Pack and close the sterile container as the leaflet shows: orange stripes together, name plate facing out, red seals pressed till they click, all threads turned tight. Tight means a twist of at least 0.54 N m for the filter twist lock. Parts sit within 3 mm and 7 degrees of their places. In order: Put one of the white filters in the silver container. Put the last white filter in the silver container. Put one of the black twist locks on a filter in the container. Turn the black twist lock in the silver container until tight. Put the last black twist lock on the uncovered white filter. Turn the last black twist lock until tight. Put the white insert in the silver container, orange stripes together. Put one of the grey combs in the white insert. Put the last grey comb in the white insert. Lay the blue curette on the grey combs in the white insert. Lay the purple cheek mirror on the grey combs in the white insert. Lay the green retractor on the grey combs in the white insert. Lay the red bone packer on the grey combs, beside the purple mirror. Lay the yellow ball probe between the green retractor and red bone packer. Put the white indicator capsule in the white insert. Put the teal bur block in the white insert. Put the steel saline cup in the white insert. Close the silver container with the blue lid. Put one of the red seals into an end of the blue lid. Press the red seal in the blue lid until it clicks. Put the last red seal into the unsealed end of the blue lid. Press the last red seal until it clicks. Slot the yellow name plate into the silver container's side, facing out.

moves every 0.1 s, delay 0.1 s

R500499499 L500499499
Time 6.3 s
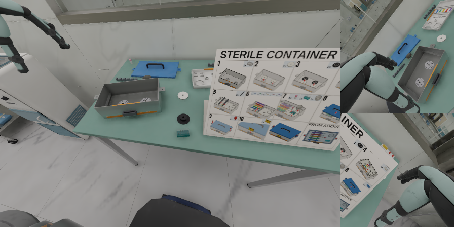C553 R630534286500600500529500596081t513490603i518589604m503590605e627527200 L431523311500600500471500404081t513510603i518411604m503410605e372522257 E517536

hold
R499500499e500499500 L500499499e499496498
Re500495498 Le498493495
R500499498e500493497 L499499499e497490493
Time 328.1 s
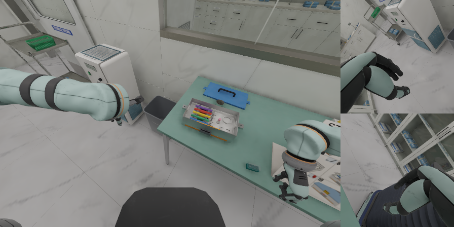C552 R591613259500600500483500401022t512515605i513563606m505537562e631528238 L449589312500600500576500435023t512479605i518443605m504443605e394533291 E500544

hold
hold
hold
hold
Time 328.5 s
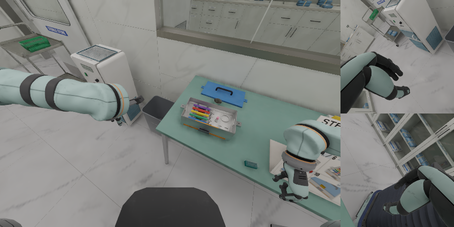C552 R590613259500600500483500401022t512515605i513563606m505537562e630528238 L449589311500600499576500435023t512479605i518443605m504443605e394533290 E500544

hold
hold
hold
hold
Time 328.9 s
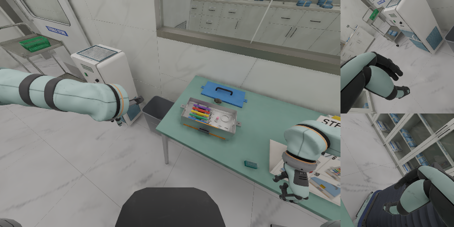C552 R590613259500600500483500401022t512515605i513563606m505537562e630528238 L449589311500600500576500435023t512479605i518443605m504443605e394533290 E500544

hold
R501503509502501500500
R503507521504503499500
R505512534505505499500
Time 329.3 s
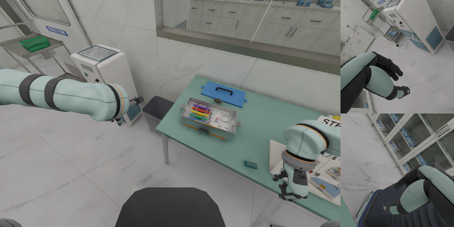C552 R591614261500600501482501402022t512515605i513563606m505537562e630528239 L449589311500600500576500435023t512479605i518443605m504443605e394533290 E500544

R506517542506506499500
R507522542507506498500
R506525537507505498500
R503524523505503499500
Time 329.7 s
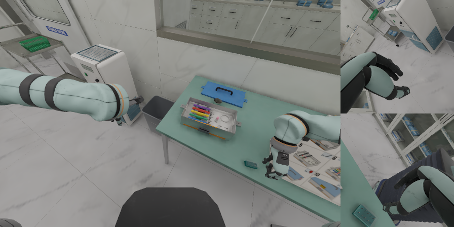C552 R594622278503600509474509404022t512515605i513563606m505537562e629531251 L449589311500600500576500435023t512479605i518443605m504443605e394533290 E500544

R501520509
R500511502502501499500
hold
hold
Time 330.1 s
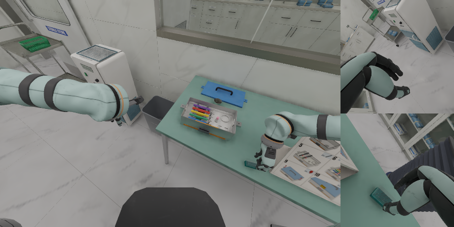C552 R595631284504599513471513405022t512515605i513563606m505537562e627535258 L449589311500600500576500435023t512479605i518443605m504443605e394533290 E500544

hold
hold
R500506499500500501500
R500513498
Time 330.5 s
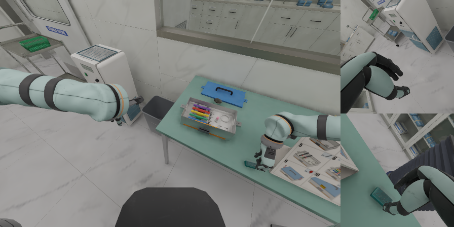C552 R595631285504599513471514405022t512515605i513563606m505537562e627535258 L449589311500600500576500435023t512479605i518443605m504443605e394533290 E500544

R500513498e496506510
R500509499
R499507499
R499506499
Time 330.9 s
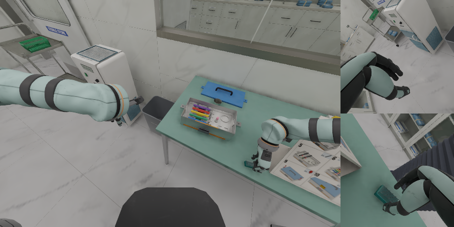C552 R595637284503599513471514405022t512515605i513563606m505537562e626538261 L449589311500600500576500435023t512479605i518443605m504443605e394533290 E500544

R500503499
hold
hold
Rt500506500i499496500
Rt500508500i499494500
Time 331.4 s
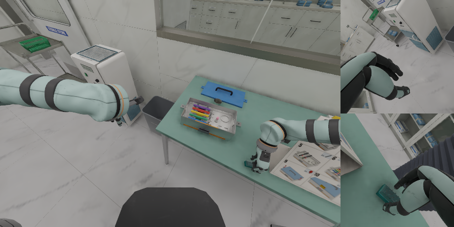C552 R595639284503599513471514405022t512515605i513563606m505537562e626539262 L449589311500600500576500435023t512479605i518443605m504443605e394533290 E500544

Rt500508500i500494500
Rt500507500i500493500
Rt500506500i500493500
Rt501503499i501496499
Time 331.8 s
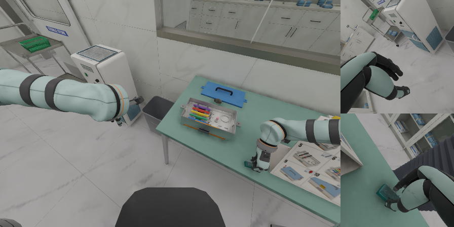C552 R595639284503599513471514405012t512523605i512558606m505537562e626539262 L449589311500600500576500435023t512479605i518443605m504443605e394533290 E500544

Rt500504498i501495498m500500498
hold
Ri500496499m500500497
hold
